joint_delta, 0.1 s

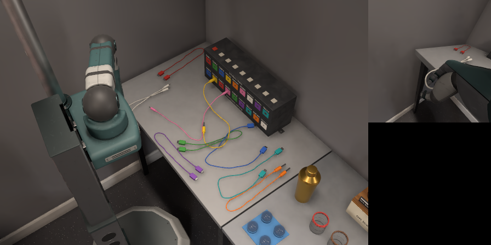R joints -71 93 106 -65 40, 167 405 -13, -28 37 -88, 77 64 2, 9, tips 15 29 125, 16 64 125, 7 44 75. Torso joints 929. Base. Camera -37 -884 1497, 24 57 -78, 89 -46 -6

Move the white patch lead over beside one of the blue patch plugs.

R499510488502500501t500499499i500500500m500499499 B500500500
